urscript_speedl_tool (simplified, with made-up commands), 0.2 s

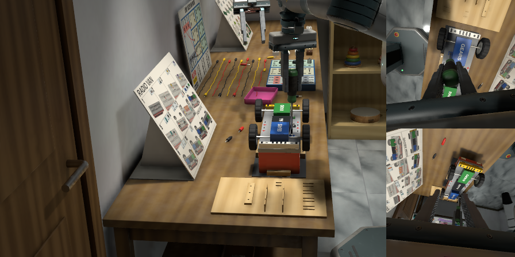R 188 443 1980, -1 75 -66, 100 0 -1, 52. L 263 513 1627, -1 100 1, -98 -1 -19, 29. Base. Camera 760, -2 36 93, 100 6 0

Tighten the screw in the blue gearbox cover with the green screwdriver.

right: speedl(in_tool([0.000, 0.000, 0.000, 0.00, 0.00, 0.00]), a=5)
right: rq_move(152)
left: speedl(in_tool([-0.003, 0.002, 0.000, 0.02, -0.01, 0.65]), a=5)
left: rq_move(218)
set_base([0.000, 0.000, 0.00])
